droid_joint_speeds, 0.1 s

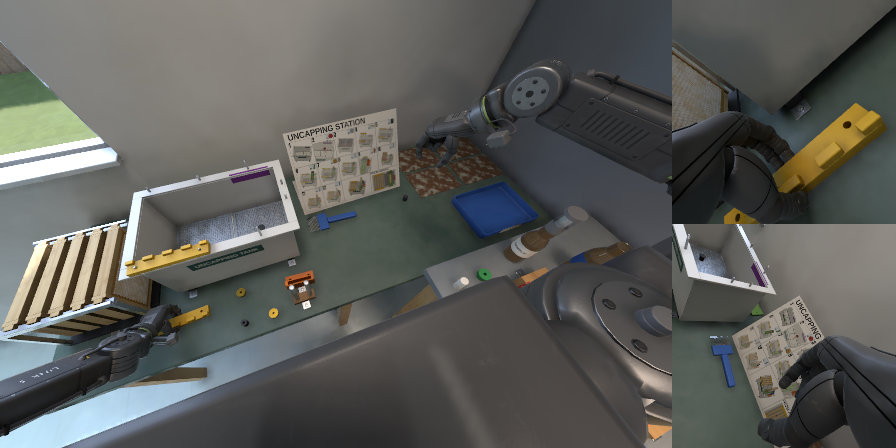R joints 85 95 -81 119 100 -57 -12, 424 -357 367, 0 0 -100, 82 58 0, 21, tips 13 16 105, 13 63 105, 5 36 62, -8 34 55, -18 33 50. L joints 55 70 -118 98 -17 -30 117, 381 381 8, 0 0 -100, -100 -4 0, 28, tips 13 -19 104, 20 -59 105, 5 -59 105, -9 -33 55, -18 -33 50. Torso joints 785. Base. Head -19 57. Camera 118 -23 716, 51 -18 -84, -33 -94 0

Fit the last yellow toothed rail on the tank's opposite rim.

[0.00, 0.00, 0.00, 0.00, 0.00, 0.00, 0.00, 0.74, 0.000, 0.000, 0.000, 0.000, 0.000, 0.000, 0.000, 0.000, 0.000, 0.000, 0.000, 0.000, 0.000, 0.000, 0.000, 0.03, 0.01, -0.01, 0.02, 0.03, 0.00, -0.03, 0.85, 0.001, -0.011, -0.002, 0.000, 0.012, -0.001, 0.000, 0.000, 0.000, 0.000, 0.000, 0.000, 0.003, 0.000, -0.009, 0.000, 0.000, 0.000, 0.00, 0.00, 0.00]
